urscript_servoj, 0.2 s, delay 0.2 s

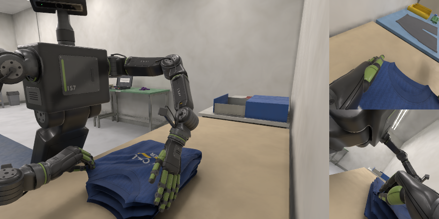R joints -12 55 -24 114 135 -55 -103, 244 -111 889, 0 75 -67, 1 67 75, 0, tips 15 40 125, 21 53 126, 4 49 126, -13 49 122, -28 51 110. L joints 92 12 -130 71 -20 36 174, 452 -50 882, -67 -33 -67, -69 62 38, 30, tips 55 -104 75, 27 -144 97, 5 -154 102, -17 -145 97, -40 -123 85. Torso joints 459. Base. Camera 777 -457 1202, -53 83 -21, 84 54 0
servoj([-0.2122, 0.9572, -0.4245, 1.9935, 2.3649, -0.9580, -1.8061]) # right
rq_move(255) # right
set_thumb([0.015, 0.040, 0.125]) # right
set_index([0.021, 0.053, 0.126]) # right
set_middle([0.004, 0.049, 0.126]) # right
set_ring([-0.013, 0.049, 0.122]) # right
set_little([-0.028, 0.051, 0.110]) # right
servoj([1.6023, 0.2096, -2.2711, 1.2469, -0.3434, 0.6320, 3.0304]) # left
rq_move(175) # left
set_thumb([0.055, -0.104, 0.075]) # left
set_index([0.027, -0.144, 0.097]) # left
set_middle([0.005, -0.154, 0.102]) # left
set_ring([-0.017, -0.145, 0.097]) # left
set_little([-0.040, -0.123, 0.085]) # left
set_torso([0.459])
set_base([0.000, 0.000, 0.0000])

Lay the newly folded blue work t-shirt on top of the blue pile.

servoj([-0.2135, 0.9530, -0.4242, 1.9825, 2.3648, -0.9663, -1.8134]) # right
rq_move(172) # right
set_thumb([0.015, 0.024, 0.124]) # right
set_index([0.021, 0.070, 0.125]) # right
set_middle([0.004, 0.070, 0.125]) # right
set_ring([-0.012, 0.068, 0.122]) # right
set_little([-0.028, 0.070, 0.109]) # right
servoj([1.6021, 0.2088, -2.2715, 1.2469, -0.3425, 0.6317, 3.0305]) # left
rq_move(176) # left
set_thumb([0.055, -0.104, 0.074]) # left
set_middle([0.004, -0.154, 0.102]) # left
set_ring([-0.018, -0.144, 0.098]) # left
set_little([-0.040, -0.122, 0.085]) # left
